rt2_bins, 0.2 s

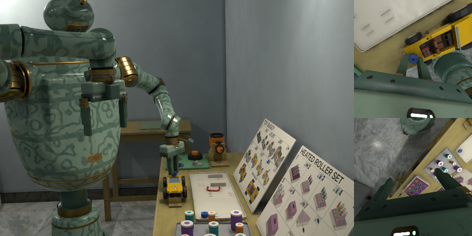R 387 -138 386, 0 0 -100, 0 100 0, 110. L 169 385 78, 1 1 -100, 0 -100 -1, 24. Base. Camera 1130 -748 569, -62 76 -17, 78 63 -4

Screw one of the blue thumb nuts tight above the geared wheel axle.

0 128 128 128 128 128 128 0 128 128 127 128 128 128 164 128 128 128
